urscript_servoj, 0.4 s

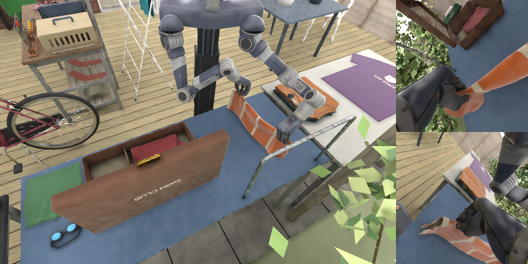R joints -29 35 -34 105 43 -96 -33, 233 180 970, 11 8 -99, -41 91 3, 0, tips 15 39 125, 22 53 126, 4 52 126, -13 46 122, -28 49 109. L joints 55 63 -56 68 83 -84 -66, 567 322 967, 14 2 -99, -41 91 -4, 1, tips 15 -29 123, 21 -45 124, 4 -45 124, -13 -47 122, -28 -49 109. Torso joints 595. Base. Camera 1167 -135 1806, -61 5 -79, 5 100 2
servoj([-0.5140, 0.6115, -0.5866, 1.8285, 0.7549, -1.6745, -0.5841]) # right
rq_move(255) # right
set_thumb([0.015, 0.039, 0.125]) # right
set_index([0.022, 0.053, 0.126]) # right
set_middle([0.004, 0.052, 0.126]) # right
set_ring([-0.013, 0.046, 0.122]) # right
set_little([-0.028, 0.049, 0.109]) # right
servoj([0.9569, 1.1058, -0.9773, 1.1878, 1.4561, -1.4592, -1.1552]) # left
rq_move(252) # left
set_thumb([0.015, -0.029, 0.123]) # left
set_index([0.021, -0.045, 0.124]) # left
set_middle([0.004, -0.045, 0.124]) # left
set_ring([-0.013, -0.047, 0.122]) # left
set_little([-0.028, -0.049, 0.109]) # left
set_torso([0.595])
set_base([0.000, 0.000, 0.0000])

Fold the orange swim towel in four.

servoj([-0.5205, 0.5833, -0.6018, 1.8079, 0.7299, -1.6297, -0.6016]) # right
set_thumb([0.021, 0.082, 0.099]) # right
set_index([0.018, 0.026, 0.112]) # right
set_middle([0.005, 0.037, 0.118]) # right
set_little([-0.027, 0.049, 0.109]) # right
servoj([0.9664, 1.0832, -0.9853, 1.1768, 1.4418, -1.4548, -1.1845]) # left
rq_move(255) # left
set_thumb([0.020, -0.068, 0.104]) # left
set_index([0.018, -0.025, 0.113]) # left
set_middle([0.005, -0.035, 0.119]) # left
set_base([0.000, 0.000, -0.0001])
